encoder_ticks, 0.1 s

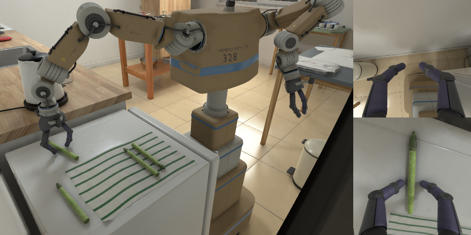R joints 35 115 -131 74 5 37 -31, -108 -731 868, 0 0 -100, -31 95 0, 34, tips 0 -25 146, 0 25 147. L joints 118 -3 -123 129 -66 -23 -51, 366 115 937, 50 0 -86, 0 -100 0, 29, tips 0 23 146, 0 -23 147. Torso joints 512. Base. Camera 697 -842 1409, -66 55 -51, 63 77 2
2446,3357,558,2884,2105,2469,1695,34,0,-25,146,0,25,147,3385,2010,650,3514,1302,1787,1463,29,0,23,146,0,-23,147,512,0,0,2048

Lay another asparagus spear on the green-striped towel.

2446,3357,558,2884,2105,2469,1695,24,0,-20,146,0,20,147,3385,2010,650,3514,1302,1787,1464,29,0,23,146,0,-23,147,512,0,0,2048
